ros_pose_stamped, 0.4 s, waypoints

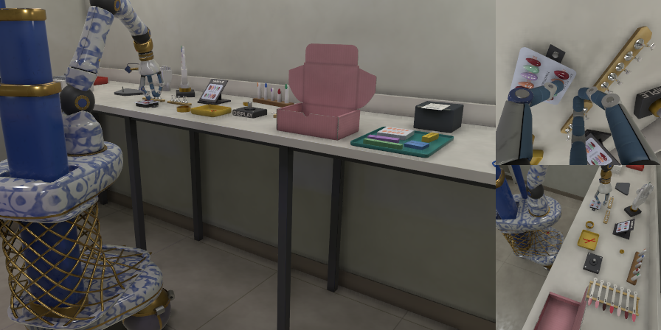R 528 -56 841, 18 -8 -98, 90 -39 19, 18, tips 0 -34 146, 7 4 147, -7 4 147. Base. Camera -1297 -922 1153, 92 24 -30, 24 -97 -1
pose: {position: {x: 0.5284, y: -0.0561, z: 0.8414}, orientation: {x: 0.833, y: 0.545, z: 0.053, w: 0.082}}
gripper: {position: 0.0182}
thumb: {thumb_x: 0.0000, thumb_y: -0.0344, thumb_z: 0.1465}
index: {index_x: 0.0071, index_y: 0.0041, index_z: 0.1468}
middle: {middle_x: -0.0075, middle_y: 0.0045, middle_z: 0.1465}
base: {forward: 0.0000, left: 0.0000, turn_left: 0.000}

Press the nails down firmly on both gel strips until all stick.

pose: {position: {x: 0.5294, y: -0.0569, z: 0.8426}, orientation: {x: 0.833, y: 0.544, z: 0.055, w: 0.086}}
gripper: {position: 0.0203}
thumb: {thumb_x: 0.0000, thumb_y: -0.0395, thumb_z: 0.1470}
index: {index_x: 0.0066, index_y: 0.0041, index_z: 0.1466}
middle: {middle_x: -0.0073, middle_y: 0.0042, middle_z: 0.1465}
